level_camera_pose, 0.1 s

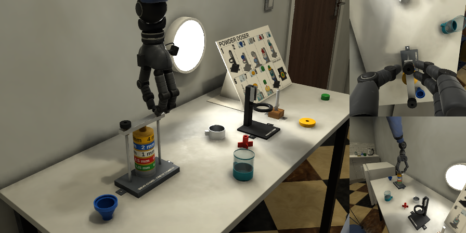R -61 397 967, 0 100 0, 64 0 -77, 30, tips 0 -27 177, 15 26 178, -15 26 178. Base. Camera 604, -1 41 91, 100 2 0
R485599492500600500564500423030t500500500i500500500m500500500 B500500500

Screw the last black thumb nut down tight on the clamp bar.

R485599491500600500590500457030
